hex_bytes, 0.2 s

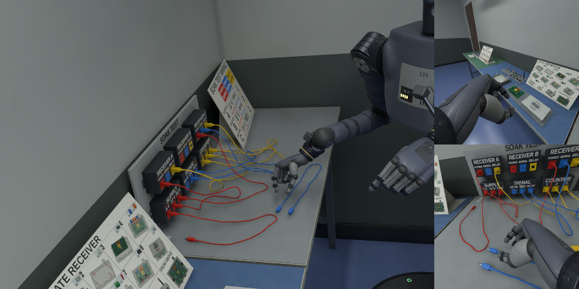R 88 896 1465, -32 74 -59, -88 0 47, 11, tips 15 28 125, 15 65 125, 7 43 74, -10 40 66, -22 39 59. L 251 569 902, -61 75 27, 59 21 78, 11, tips 15 -28 124, 15 -65 126, 6 -43 74, -10 -40 66, -22 -39 59. Base. Camera 953, -6 43 90, 99 15 0

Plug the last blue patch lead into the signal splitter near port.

7CE7FD862800800800E1F800800800800800800800800800800800800800800800800800800800800800E30800800800800800800800800800800800800800800800800800800
